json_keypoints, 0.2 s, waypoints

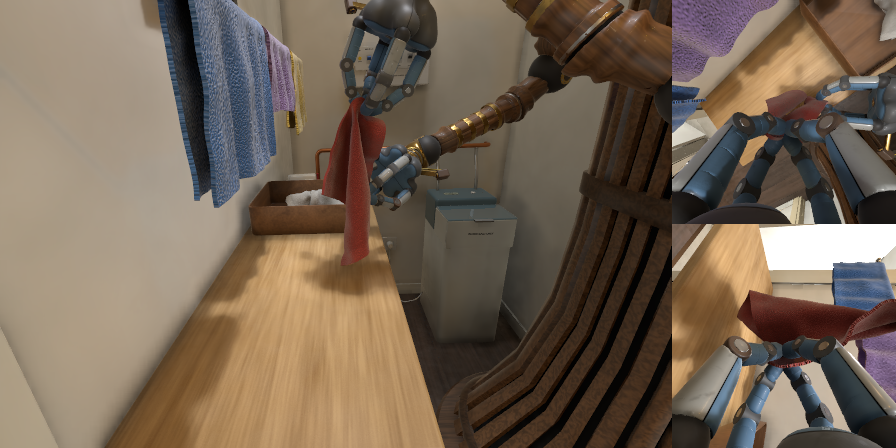R 492 -51 1004, 61 78 -16, 62 -35 70, 6, tips 0 -14 177, 13 -4 175, -3 11 175, -14 1 175. L 492 17 1177, 39 -1 -92, 10 -99 5, 5, tips 0 13 176, 12 4 175, 1 -12 175, -9 0 174. Base. Camera 534 632 1202, 3 -93 -36, -100 -2 -3
{"right": {"points": [418.6, -143.7, 1022.9, 483.7, -46.1, 994.6, 500.0, -55.2, 1012.9], "thumb": [0.0, -14.4, 176.6], "index": [12.6, -3.8, 175.2], "middle": [-2.9, 11.3, 174.5], "ring": [-13.9, 1.4, 175.1]}, "left": {"points": [446.0, 17.9, 1288.1, 493.5, 4.6, 1178.0, 491.0, 29.8, 1176.8], "thumb": [0.0, 12.6, 175.7], "index": [12.0, 3.8, 175.0], "middle": [0.7, -12.3, 175.5], "ring": [-9.4, -0.3, 174.1]}, "base": [0.0, 0.0, 0.000]}

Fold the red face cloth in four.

{"right": {"points": [423.6, -150.2, 1033.2, 478.9, -47.9, 1002.0, 492.4, -52.9, 1015.9], "thumb": [0.0, -7.4, 172.5], "index": [2.6, -0.4, 169.7], "middle": [-0.1, 1.8, 169.0], "ring": [-3.2, -0.2, 169.2]}, "left": {"points": [441.2, 36.6, 1287.5, 486.4, 19.3, 1177.2, 483.8, 39.0, 1174.9], "thumb": [0.0, 6.1, 171.8], "index": [2.1, 0.4, 169.4], "middle": [0.1, -1.6, 169.8], "ring": [-1.9, -0.1, 169.3]}, "base": [-0.1, 0.0, 0.000]}
